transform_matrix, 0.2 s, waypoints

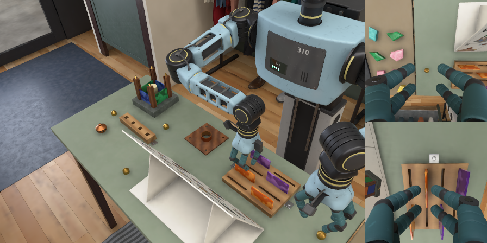R 365 33 98, 0 -1 -100, -100 1 0, 15, tips 18 -16 131, 19 15 131, -19 15 131, -19 -16 131. L 476 324 251, 0 0 -100, 0 -100 0, 34, tips 19 25 131, 19 -25 131, -19 -25 131, -19 25 131. Base. Camera 902 434 895, -45 -59 -67, -74 67 -10
right matrix: -0.012 -1.000 0.000 0.365 -1.000 0.012 -0.008 0.033 0.008 0.000 -1.000 0.098; gripper: 0.015; thumb: 0.018 -0.016 0.131; index: 0.019 0.015 0.131; middle: -0.019 0.015 0.131; ring: -0.019 -0.016 0.131
left matrix: 1.000 0.000 -0.002 0.476 0.000 -1.000 0.000 0.324 -0.002 0.000 -1.000 0.251; gripper: 0.034; thumb: 0.019 0.025 0.131; index: 0.019 -0.025 0.131; middle: -0.019 -0.025 0.131; ring: -0.019 0.025 0.131
base: 0.000 0.000 0.000

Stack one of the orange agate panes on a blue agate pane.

right matrix: -0.007 -1.000 0.003 0.364 -1.000 0.007 -0.001 0.035 0.001 -0.003 -1.000 0.096
left matrix: 1.000 0.000 -0.001 0.476 0.000 -1.000 0.001 0.324 -0.001 -0.001 -1.000 0.251
